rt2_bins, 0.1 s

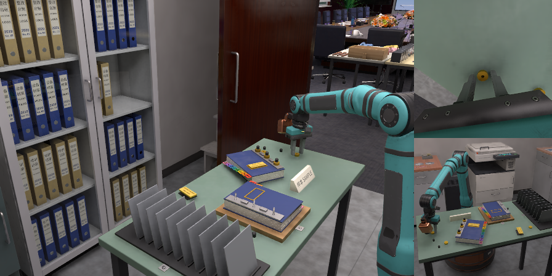R 662 -233 23, -1 0 -100, 27 96 0, 34. Base. Camera -248 1011 695, 72 -58 -38, -62 -78 0

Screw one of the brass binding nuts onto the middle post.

0 128 128 128 128 128 128 175 128 128 128
